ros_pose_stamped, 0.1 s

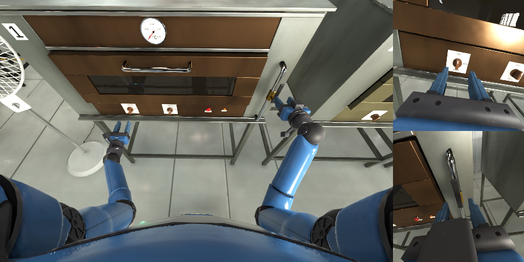R 600 -372 1236, 96 0 -29, 0 -100 0, 47. L 621 428 1011, 100 0 0, 0 -100 0, 47. Camera 101 1 1734, 55 1 -83, 2 -100 0
right_pose: {position: {x: 0.5996, y: -0.3719, z: 1.2355}, orientation: {x: -0.803, y: 0.001, z: -0.596, w: 0.001}}
right_gripper: {position: 0.0466}
left_pose: {position: {x: 0.6215, y: 0.4283, z: 1.0105}, orientation: {x: -0.708, y: -0.001, z: -0.706, w: 0.000}}
left_gripper: {position: 0.0469}

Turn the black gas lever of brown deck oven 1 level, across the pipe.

right_pose: {position: {x: 0.6215, y: -0.3715, z: 1.2415}, orientation: {x: -0.759, y: 0.000, z: -0.651, w: 0.000}}
left_pose: {position: {x: 0.6217, y: 0.4285, z: 1.0105}, orientation: {x: -0.708, y: -0.001, z: -0.706, w: 0.000}}
